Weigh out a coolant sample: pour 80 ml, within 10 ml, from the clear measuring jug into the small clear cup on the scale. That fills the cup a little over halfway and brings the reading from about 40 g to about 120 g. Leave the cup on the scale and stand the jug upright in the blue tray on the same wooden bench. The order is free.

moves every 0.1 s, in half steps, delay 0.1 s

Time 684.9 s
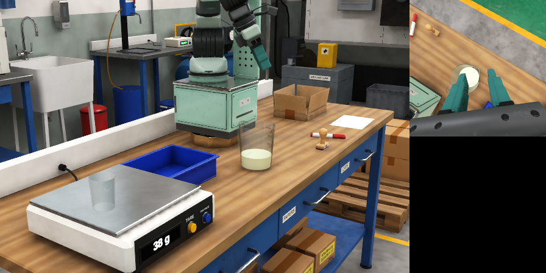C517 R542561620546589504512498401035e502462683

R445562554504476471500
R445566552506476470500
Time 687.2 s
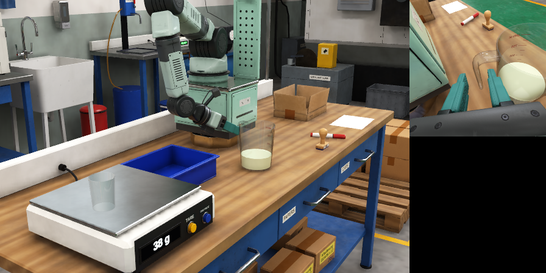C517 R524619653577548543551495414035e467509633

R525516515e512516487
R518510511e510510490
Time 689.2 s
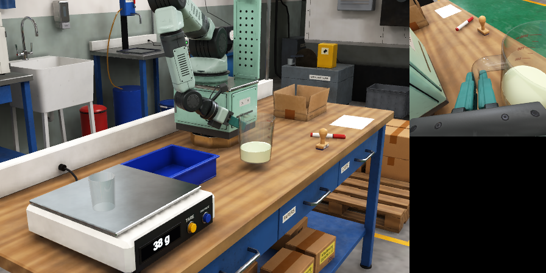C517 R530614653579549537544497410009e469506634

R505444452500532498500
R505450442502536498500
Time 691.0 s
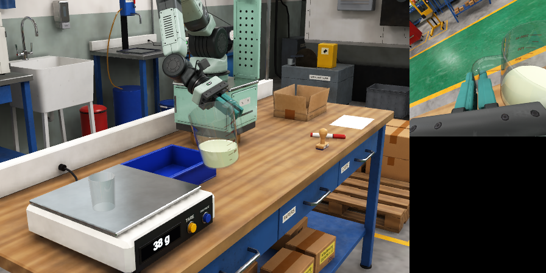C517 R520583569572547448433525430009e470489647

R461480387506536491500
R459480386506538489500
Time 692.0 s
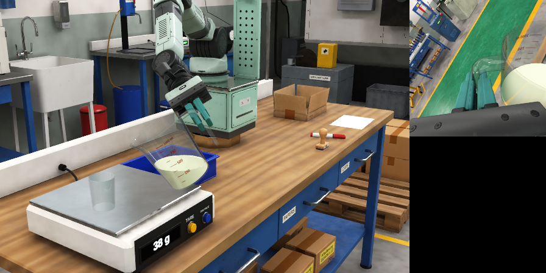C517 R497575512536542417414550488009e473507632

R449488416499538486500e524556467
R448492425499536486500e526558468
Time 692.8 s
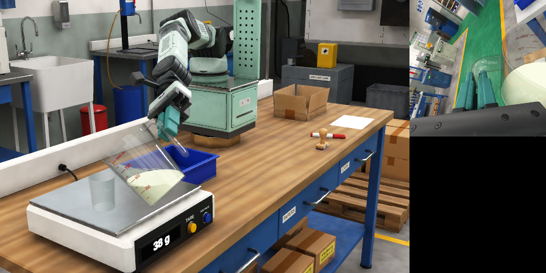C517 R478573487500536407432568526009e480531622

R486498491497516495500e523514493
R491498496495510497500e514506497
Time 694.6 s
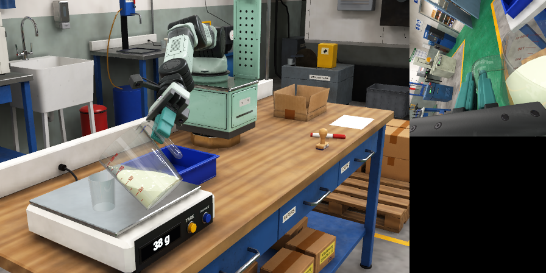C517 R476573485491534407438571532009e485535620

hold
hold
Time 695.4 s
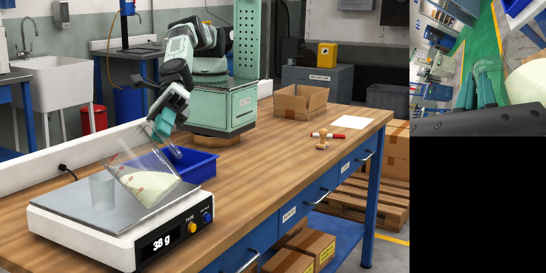C517 R476573485491534407438571532009e485535620

hold
R500498500498500500500
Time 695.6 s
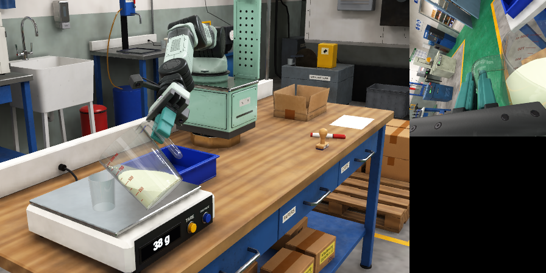C517 R476573485491534407438571532009e485535620

R498496500498500498500
R496498501497500495500
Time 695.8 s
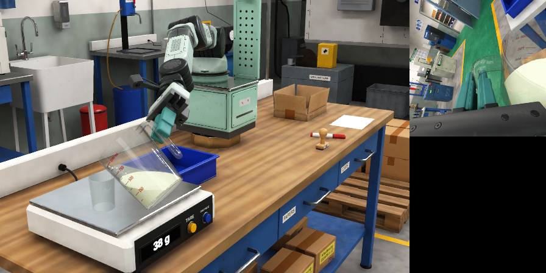C517 R476573485491534406438572532009e485535620

R492500502495502493500e474506503
R492498502494502491500e462508505
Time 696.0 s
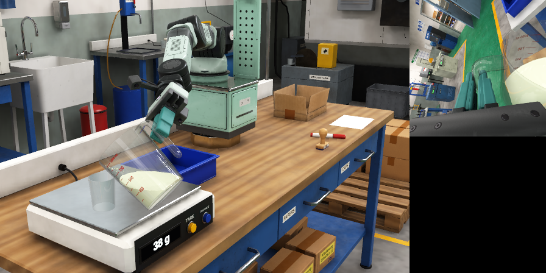C517 R475573485492533406440574532009e484535620

R491494504492500489500e459508508
R491492506491498487500
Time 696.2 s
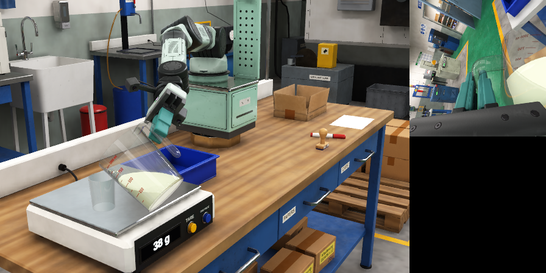C517 R474572485492531405444577530009e480536620

R489492506494500489500
R489488504494500491500
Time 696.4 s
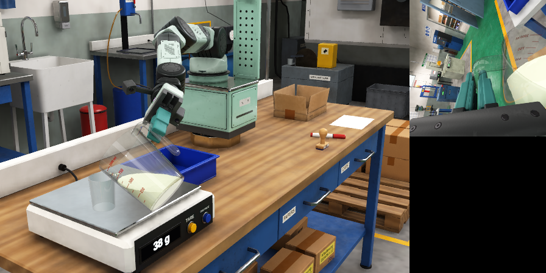C517 R473572486494529404448581528009e476537622

R493490504494498491500
R491490504495500493500
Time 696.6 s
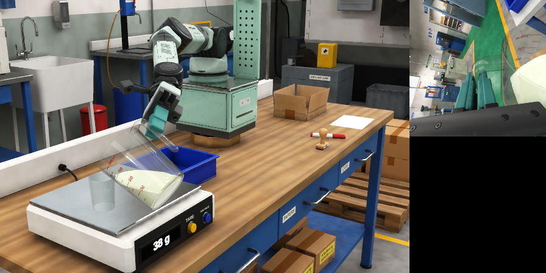C517 R472571486495527404451583526009e472537622

R495490503497500495500e477512507
R496492503497500496500
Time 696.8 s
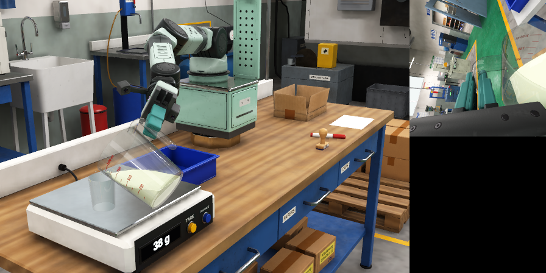C517 R471570487496526403453585525009e469538623

R495494503
R498494500498500498500
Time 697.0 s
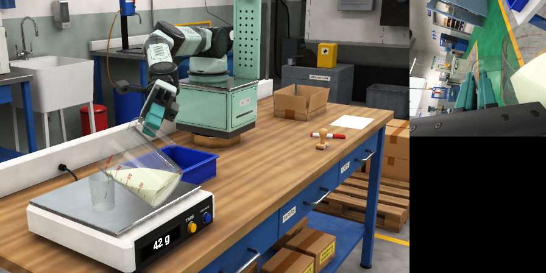C517 R471570487496525403454585524009e467540624

R498494500497500496500
R496496501
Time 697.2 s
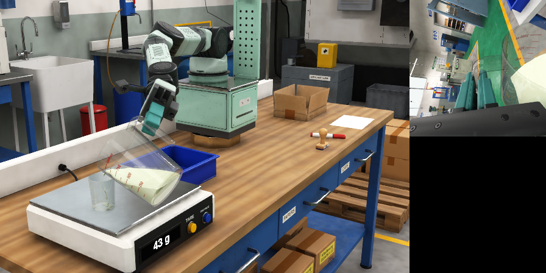C517 R471569487496524403455586523009e466540624

R496496503500500498500
R498494502500500498500
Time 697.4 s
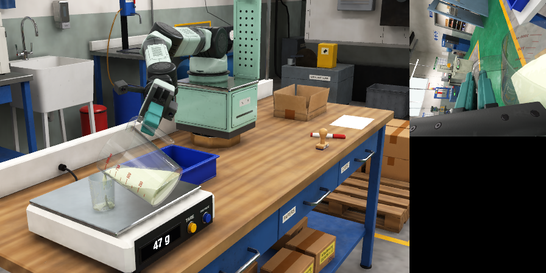C517 R470569487496524403456587523009e466540624

R498494500498500498500
R498494500498500498500e490512502
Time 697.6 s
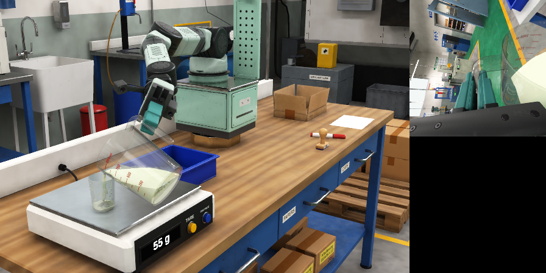C517 R470568488497524403457587523009e465540625

hold
R498496502498500498500
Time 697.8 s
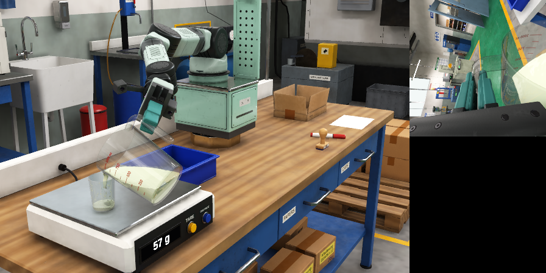C517 R470568488497523403457588523009e464541625

R496494501497500496500
hold
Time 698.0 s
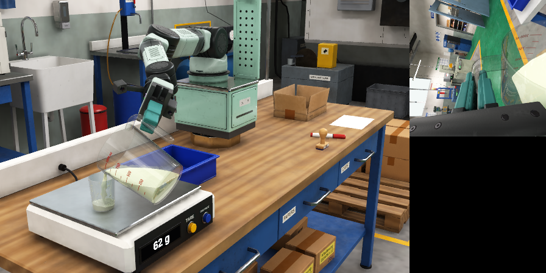C517 R470568488497523403458588522009e463542625

R498496500
R498496502
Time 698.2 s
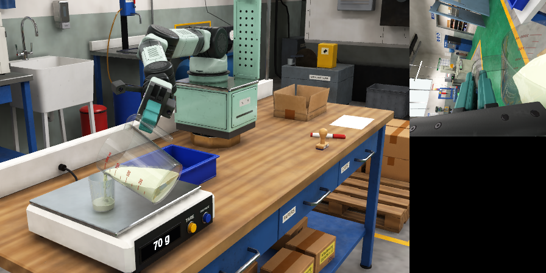C517 R469568488497523403459589522009e463542625

R498496502498500498500
R500496500
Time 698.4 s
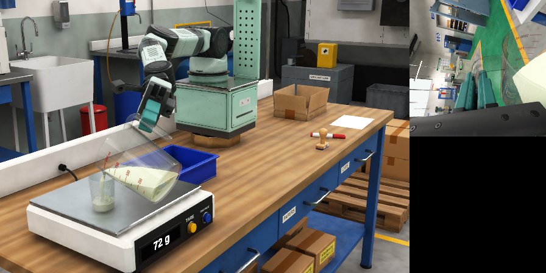C517 R469567488497522403459589522009e463542626

hold
hold
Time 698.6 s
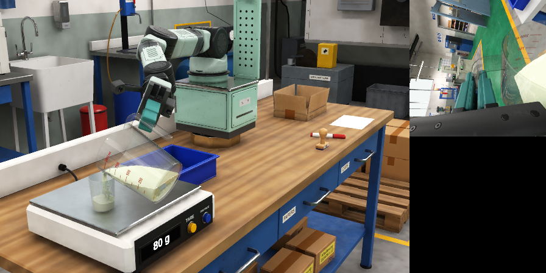C517 R469567488497522402460589521009e462543626

hold
hold
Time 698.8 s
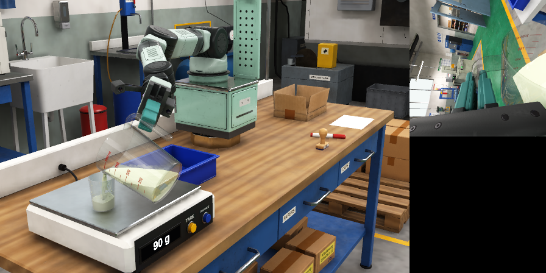C517 R469567488497522402460589521009e462543626

hold
hold
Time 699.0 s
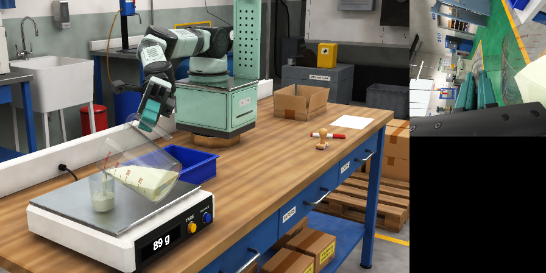C517 R469567488497522402460589521009e462543626

hold
hold
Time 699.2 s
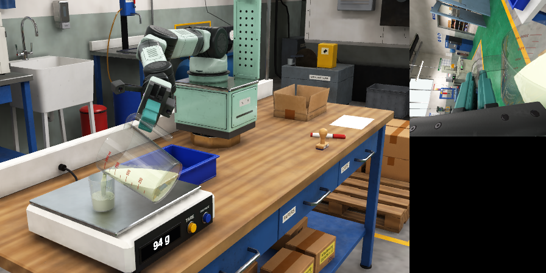C517 R469567488497522402460589521009e462543626

hold
hold
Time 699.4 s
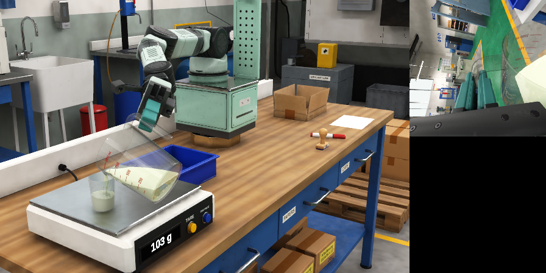C517 R469567488497522402460589521009e462543626

hold
hold
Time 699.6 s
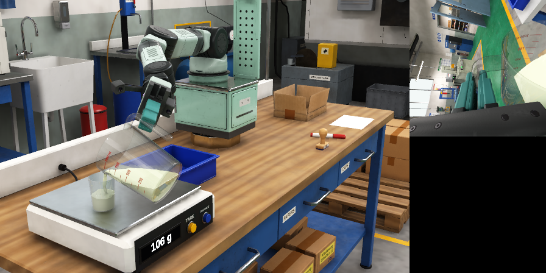C517 R469567488497522402460589521009e462543626

hold
hold
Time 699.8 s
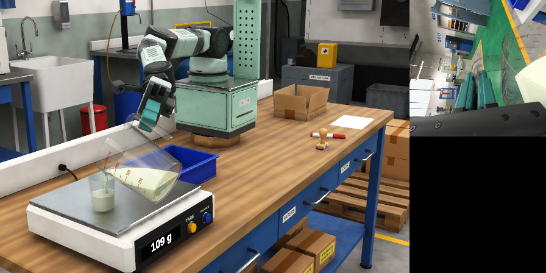C517 R469567488497522402460589521009e462543626

hold
hold
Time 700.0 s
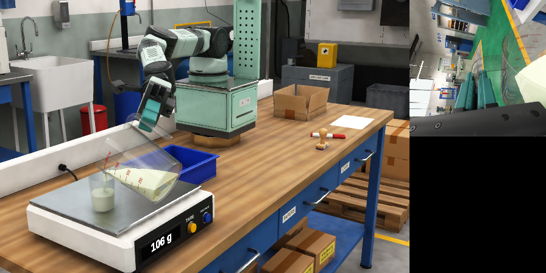C517 R469567488497522402460589521009e462543626

R502502500500500502500
R505504497503500505500
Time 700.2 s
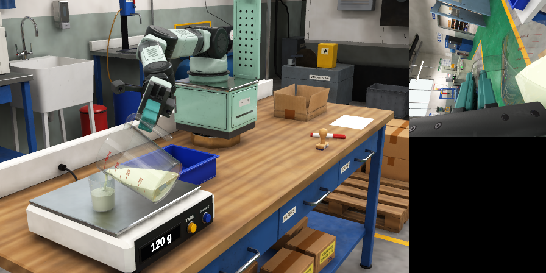C517 R469567488497522402460589521009e462543626

R509508494504500507500
R511510494504500511500
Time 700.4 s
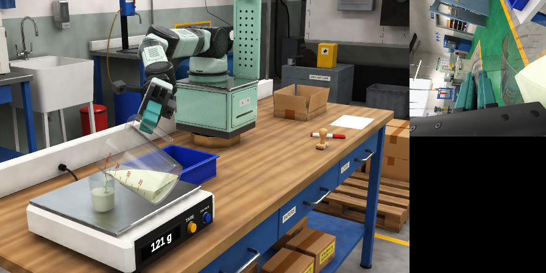C517 R470568488497523403457588522009e463542625

R511516494507500513500
R517512493509500515500
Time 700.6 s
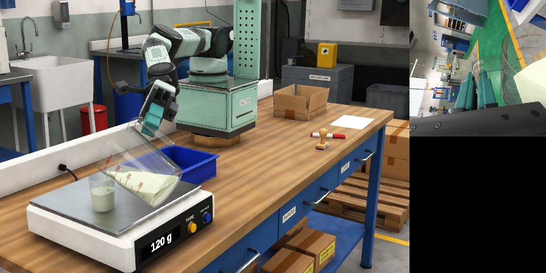C517 R471570487496525403454585524009e466542624

R513508493507500515500
R511502494505500513500
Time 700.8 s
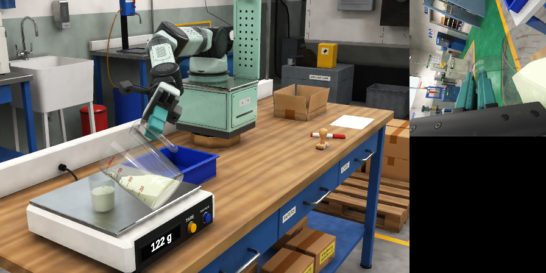C517 R473571486494528404449582527009e470540623

R505504497504500509500
R507500496503500505500
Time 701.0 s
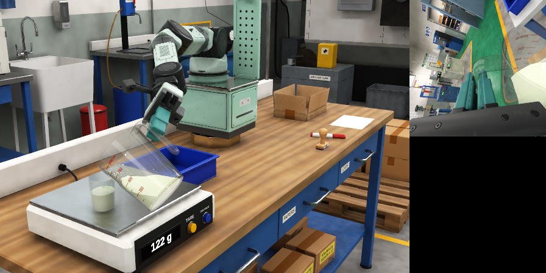C517 R474572486493529405446579528009e473539622

hold
R502498500500500502500
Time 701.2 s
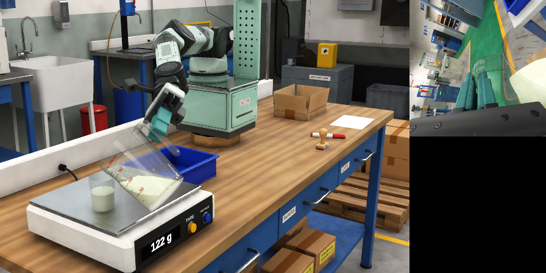C517 R474572485493530405445578529009e475539622

R498498500
hold
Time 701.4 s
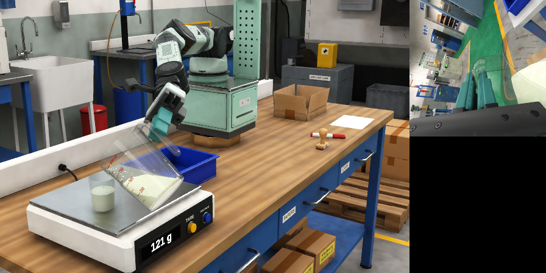C517 R474572486493530405444578529009e475539621

hold
hold
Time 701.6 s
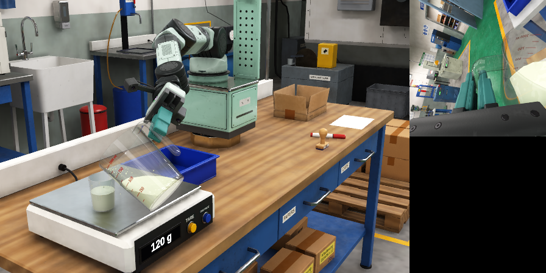C517 R474572485493530405444578529009e475539621

hold
hold
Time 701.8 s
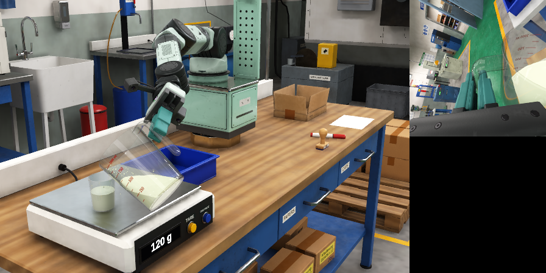C517 R474572485493530405444578529009e475539621

hold
hold
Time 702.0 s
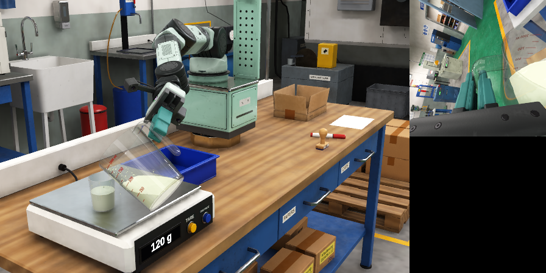C517 R474572485493530405444578529009e475539621

hold
hold
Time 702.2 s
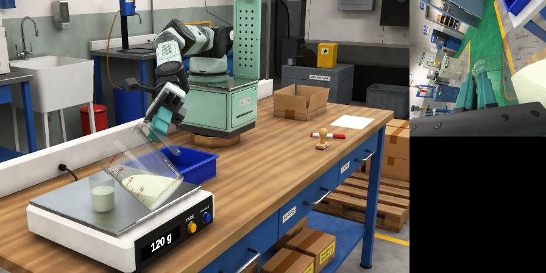C517 R474572485493530405444578529009e475539621

R504498499503500504500
R510496498504500509500
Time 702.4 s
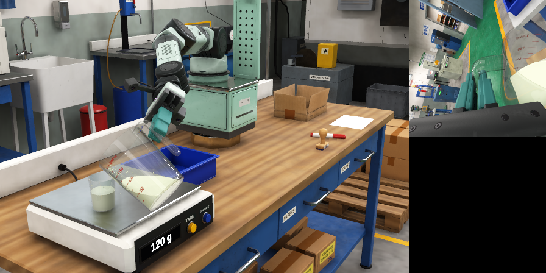C517 R474572485492531405444578529009e475539621

R517492503507502517500
R522494510513504522500
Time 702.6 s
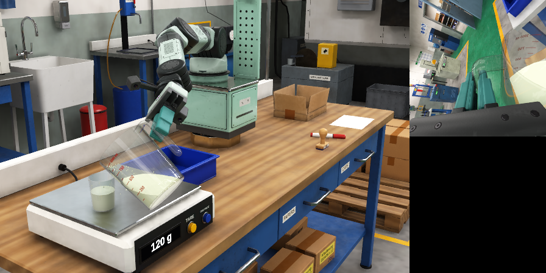C517 R475572485491532406441574531009e477538621

R527496523516504527500
R528502537516506531500
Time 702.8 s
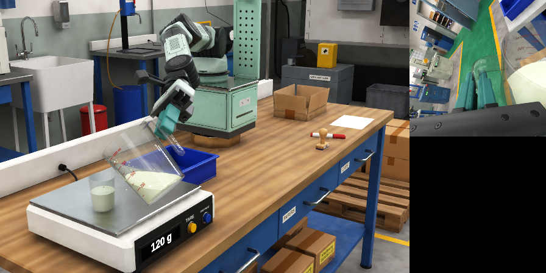C517 R478571487486536408435567536009e480535621

R525504552517508535500
R523508563519508535500
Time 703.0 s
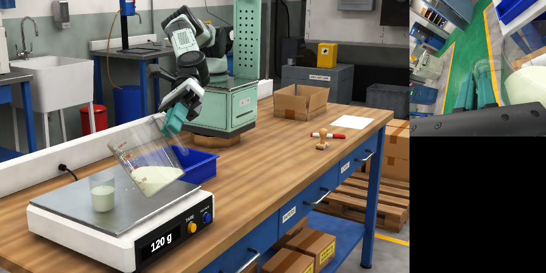C517 R481572491479540411429557542009e481529622

R520512571521508533500
R518518580521510533500
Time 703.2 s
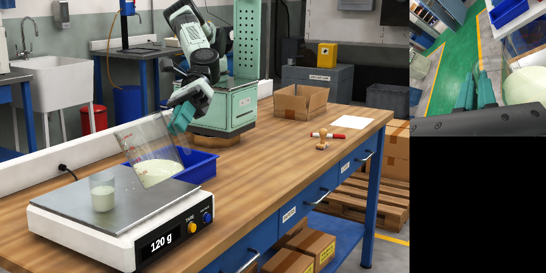C517 R483573499471543415424544548009e482522623

R511522587520512531500
R506528595520514531500
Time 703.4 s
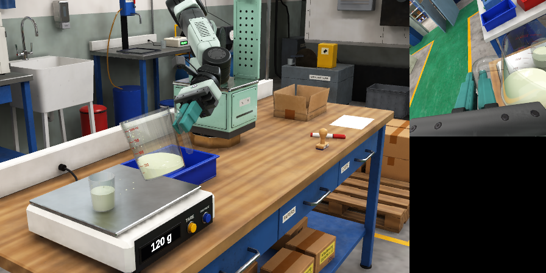C517 R485575508463546419421531554009e484515625

R501530600520516529500
R499534608522518526500
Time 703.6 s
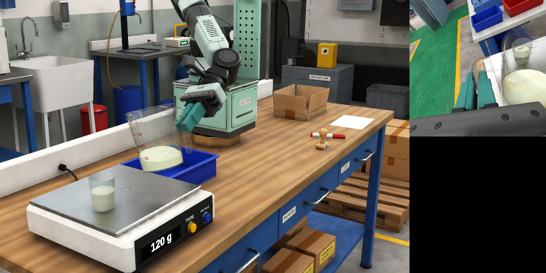C517 R485578518454547425422519560009e486510627

R489536610518520521500
R483536611516522517500
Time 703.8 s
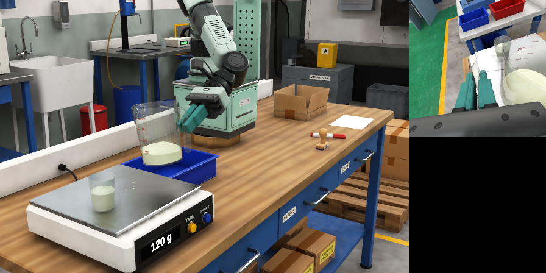C517 R485581529445548432425507566009e489506629

R477536613513522514500
R473534609508524509500
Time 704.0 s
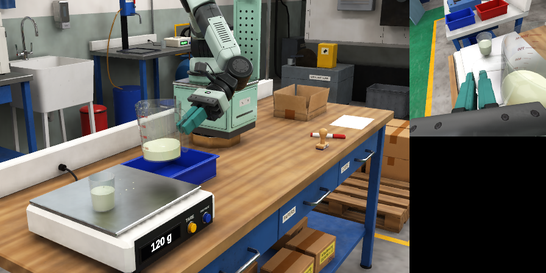C517 R483585541437548439430500572009e490504630

R467538611505526505500
R466542607502528502500
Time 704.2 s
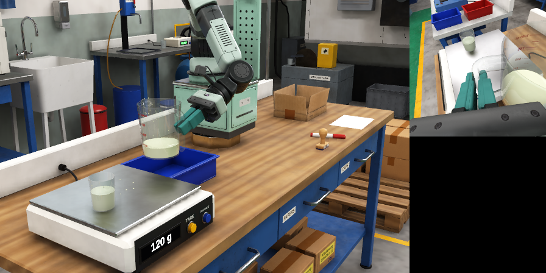C517 R480589553431548446437497578009e490502631

R465554601500528502500
R465564591500528502500
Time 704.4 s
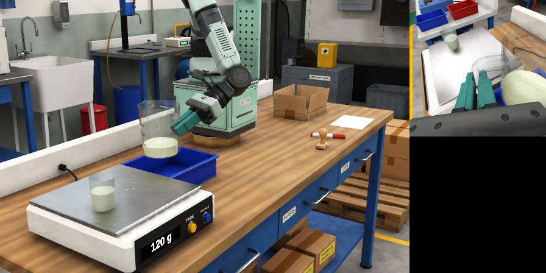C517 R476594564426548453445497584009e490501632

R471574569502526502500
R478578551502522502500
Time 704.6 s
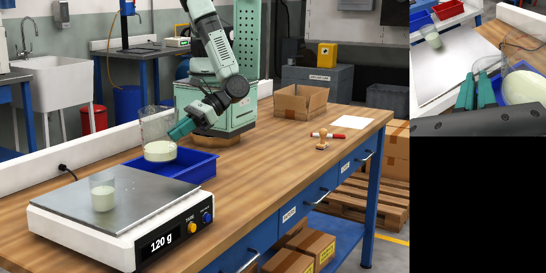C517 R473601573422548461454497589009e489504630

R488574531502512502500
R493562516502506502500
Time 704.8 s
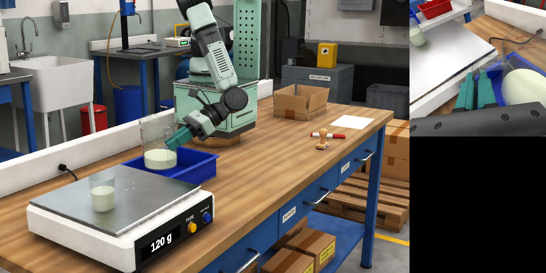C517 R471610578419548466460497592009e489509627

R497548507
R500536502
